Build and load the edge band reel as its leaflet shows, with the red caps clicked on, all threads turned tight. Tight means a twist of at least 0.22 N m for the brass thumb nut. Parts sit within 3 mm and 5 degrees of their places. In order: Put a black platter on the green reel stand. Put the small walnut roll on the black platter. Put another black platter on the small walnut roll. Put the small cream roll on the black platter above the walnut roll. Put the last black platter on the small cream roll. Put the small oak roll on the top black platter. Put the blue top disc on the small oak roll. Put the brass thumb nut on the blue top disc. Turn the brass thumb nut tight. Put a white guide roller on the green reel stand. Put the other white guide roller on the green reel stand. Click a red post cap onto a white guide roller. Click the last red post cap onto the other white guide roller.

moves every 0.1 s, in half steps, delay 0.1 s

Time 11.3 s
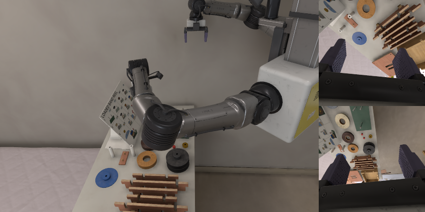C536 R537605542495600496599505490094e617584549 L469639447493599509535511407081e490604363

L526566501498598524500
L525566504495598528500e495634496
L525566504493598529500e503634498
L526564501490596531500e513614499
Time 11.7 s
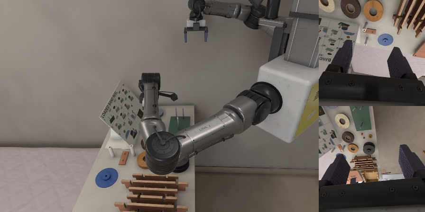C536 R537605542495600496599505490094e617584549 L474652448483597517462509408068e489631361

L526564501486594533500
L526564501485596534500
L526564501483594535500
L526564501481592536500
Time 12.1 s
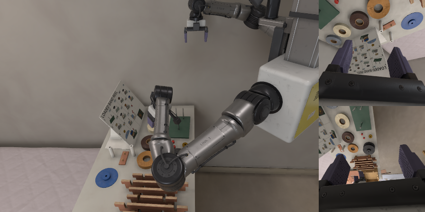C536 R537605542495600496599505490094e617584549 L480666448474594523412486455068e494647358

L526564501478592538500
L526564501475590542500
L527564503473590543500
L527562503471588542500
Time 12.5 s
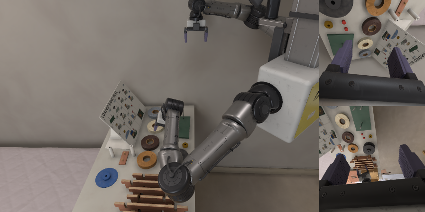C536 R537605542495600496599505490094e617584549 L486680448464589529412457523068e498649354

L526562501469586543500e490456494
L526562501467586546500e477446508
L526562501465584547500e486484512
L527562503465582547500e502528508
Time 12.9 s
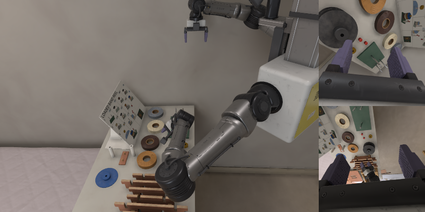C536 R537605542495600496599505490094e617584549 L491694449455583534463448577068e495641355

L530564504461578549500e514558504
L528564500460576550500e518560504
L524560502459572549500
L522554502461564545500
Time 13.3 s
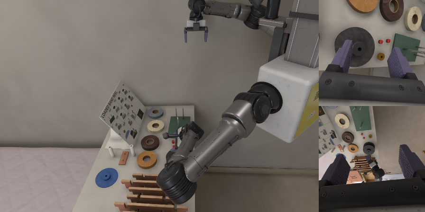C536 R537605542495600496599505490094e617584549 L497707449448575540529472592068e499653355

L517540502471548535500
L512526500481532522500
L504512500491516512500
hold
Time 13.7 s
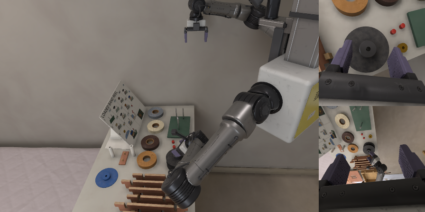C536 R537605542495600496599505490094e617584549 L500715450444571543560499580068e500658356

hold
hold
L495512503
L488524507
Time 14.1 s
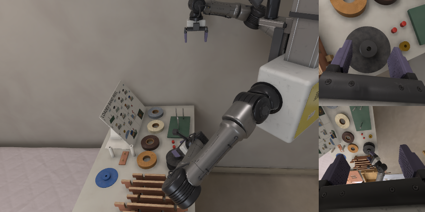C536 R537605542495600496599505490094e617584549 L500716450444570543561500580068e501659356

L483538510
L479544512
L484540509
L491530505
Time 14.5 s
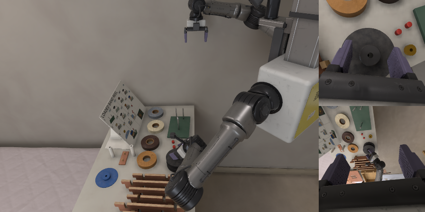C536 R537605542495600496599505490094e617584549 L496724452444570543561500580068e503664357

L498520501
L500514500
hold
hold
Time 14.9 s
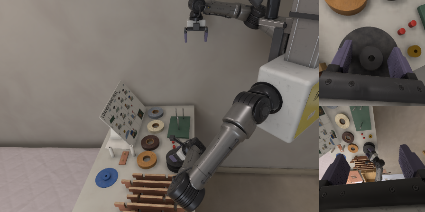C536 R537605542495600496599505490094e617584549 L496728452444571543561500580068e504666358

hold
L500500500499500498461
hold
hold
hold
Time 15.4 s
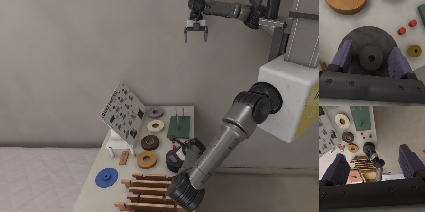C536 R537605542495600496599505490094e617584549 L496728452444571543561500580068e504666358

hold
hold
hold
hold
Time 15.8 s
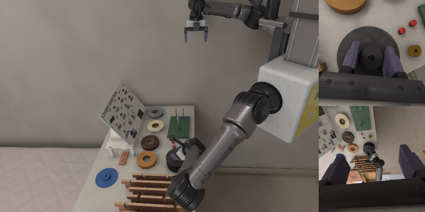C536 R537605542495600496599505490094e617584549 L496727452444571543561500580043e504666358

hold
hold
L500496500
L499490503
L500478512
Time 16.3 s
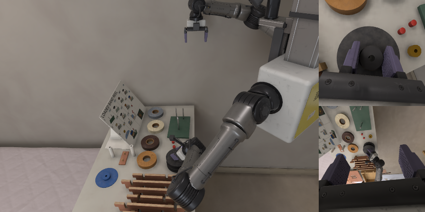C536 R537605542495600496599505490094e617584549 L496727452444571543561500580043e503666358

L502466529500504500500
L504460548500508500500
L507456569500512500500
L509454585500514500500
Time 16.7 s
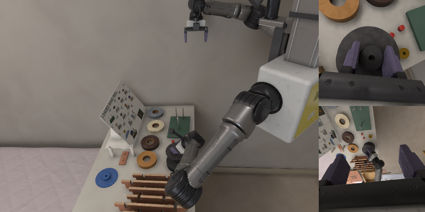C536 R537605542495600496599505490094e617584549 L497719462447571545565500576043e502669363

L508454592500514500500
L508454592500514500500
L508452592500514500500
L510460591500514500500
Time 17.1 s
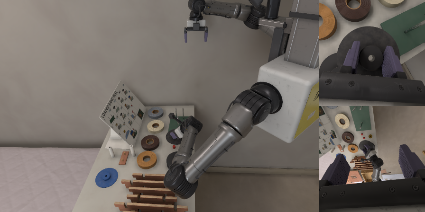C536 R537605542495600496599505490094e617584549 L498709481452572550572500569043e500678379

L509470594502514499500
L510484595502514499500e506536588
L509498598501514502500
L511510597501514502500
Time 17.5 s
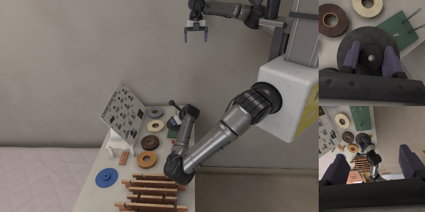C536 R537605542495600496599505490094e617584549 L500705499456571555578500562043e500684393

L510514591503514501500
L507512574502512499500
L506510552500508500500
L502506529
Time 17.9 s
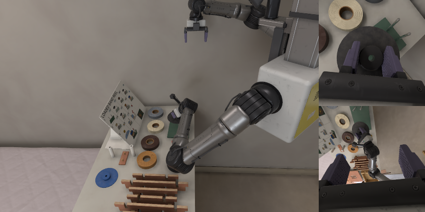C536 R537605542495600496599505490094e617584549 L502708518462571559584500555043e502688412

L501502511
hold
hold
hold
hold
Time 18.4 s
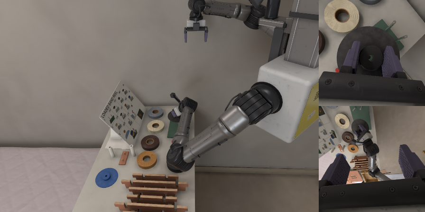C536 R537605542495600496599505490094e617584549 L503708519462571559584500554043e502689413

L499506498
L498510497
L498510497
L499508498
L498508501
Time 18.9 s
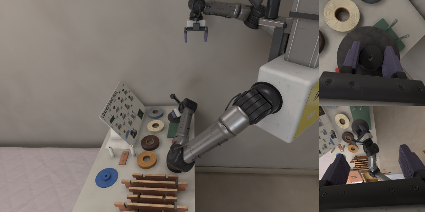C536 R537605542495600496599505490094e617584549 L502710519462571559584500554043e503689412

L500508500
L500506500
L500504500
hold
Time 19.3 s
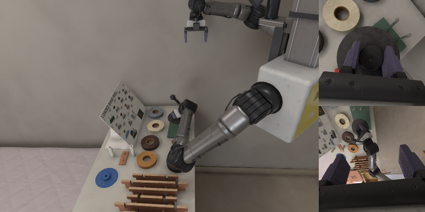C536 R537605542495600496599505490094e617584549 L502711519462571559584500554043e503689412

hold
hold
L500510500
L500522500
L502528499
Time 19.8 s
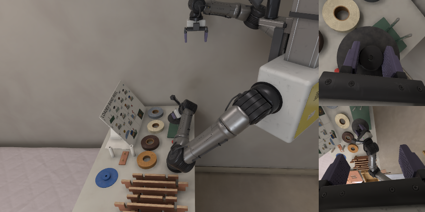C536 R537605542495600496599505490094e617584549 L502713519462571559584500554043e503690412

L502524499
L499514498e510508497
L499504498
hold
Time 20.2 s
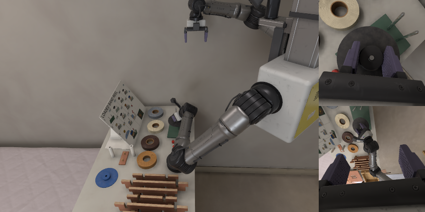C536 R537605542495600496599505491094e617584549 L502717519462571559584500554043e505691411

hold
L500512500
L500526500
L502542499
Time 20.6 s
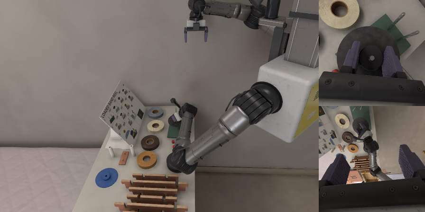C536 R537605542495600496599505490094e617584549 L502719519462571559584500554043e506692411

L502552499
L500558500
L499556498
L499550498
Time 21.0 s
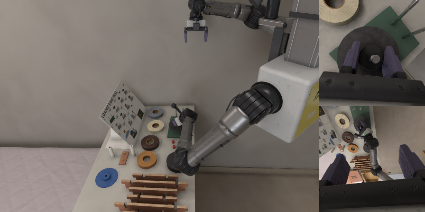C536 R537605542495600496599505490094e617584549 L502730519462571559584500554043e509695411

L502538499
L502524499
L500512500
L499504498
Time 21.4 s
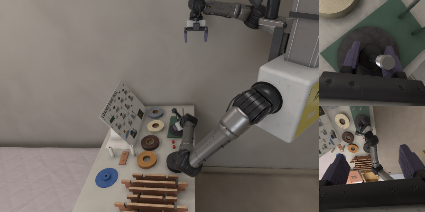C536 R537605542495600496599505490094e617584549 L502737519462571559584500554043e511696411

L499502498
hold
hold
L500502500500500500511
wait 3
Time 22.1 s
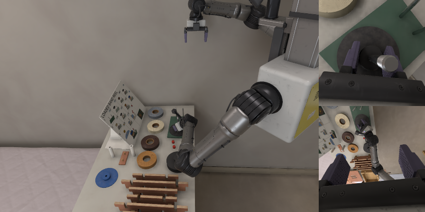C536 R537605542495600496599505490094e617584549 L502738519462571559584500554047e511696411

L500500500
hold
L503496496
L506488490
